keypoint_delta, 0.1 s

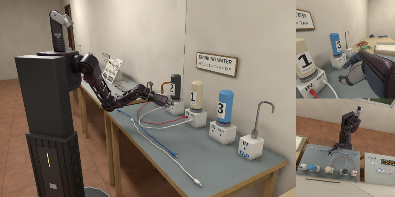R 129 445 1219, 66 63 41, 62 -16 -77, 13, tips 13 21 105, 12 57 106, 6 36 62, -8 34 55, -18 32 50. Base. Camera 636, 0 32 95, 100 1 0

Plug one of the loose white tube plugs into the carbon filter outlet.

R502473528492502508506487514t500500500i500500500m500500500r500500500l500500500 B500500500
